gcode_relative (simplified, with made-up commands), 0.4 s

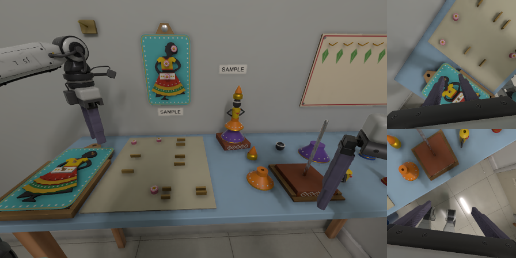R 440 -95 95, 0 0 -100, 0 -100 0, 128. L 316 573 88, 0 0 -100, -9 -100 0, 45. Base. Head 36 26. Camera 144 54 334, 73 53 -44, 59 -81 0

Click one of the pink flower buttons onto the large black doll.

T2 G91 G1 X76.7 Y2.1 Z-0.6 A-0.2 B-0.2 C-29.1 S34.4
